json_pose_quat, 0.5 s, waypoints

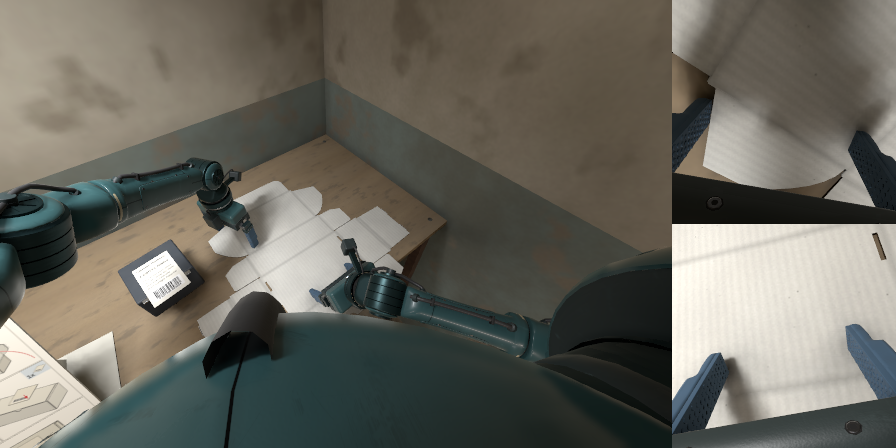R 387 -84 18, 60 29 -74, 43 -90 0, 94. L 582 130 16, 0 -3 -100, -68 -73 2, 110. Base. Camera 102 -18 591, 61 -16 -78, -25 -97 0
{"right": {"position": [0.387, -0.084, 0.018], "rotation": [0.079, -0.911, -0.204, -0.348], "gripper": 0.094}, "left": {"position": [0.582, 0.130, 0.016], "rotation": [0.015, 0.931, -0.366, 0.006], "gripper": 0.110}, "base": [0.000, 0.000, 0.000]}

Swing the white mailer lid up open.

{"right": {"position": [0.383, -0.084, 0.007], "rotation": [0.083, -0.917, -0.204, -0.334]}, "left": {"position": [0.572, 0.131, 0.053], "rotation": [-0.017, 0.898, -0.433, -0.072]}}
